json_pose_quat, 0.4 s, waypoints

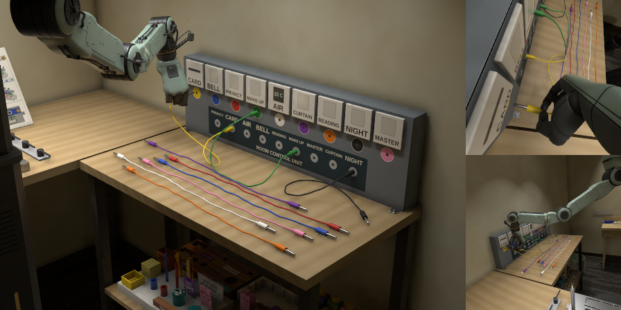R 702 416 944, 29 51 -81, -22 -79 -57, 0, tips 22 45 129, 26 63 131, 8 54 76, -13 52 67. Camera -502 -1263 1620, 60 70 -39, 76 -66 0
{"arm": {"position": [0.702, 0.416, 0.944], "rotation": [0.286, -0.940, 0.150, -0.107], "gripper": 0.000, "thumb": [0.022, 0.045, 0.129], "index": [0.026, 0.063, 0.131], "middle": [0.008, 0.054, 0.076], "ring": [-0.013, 0.052, 0.067]}}

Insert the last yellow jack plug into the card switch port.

{"arm": {"position": [0.709, 0.417, 0.941], "rotation": [0.286, -0.947, 0.122, -0.077], "gripper": 0.001, "thumb": [0.023, 0.050, 0.126], "index": [0.026, 0.058, 0.128], "middle": [0.008, 0.053, 0.076]}}
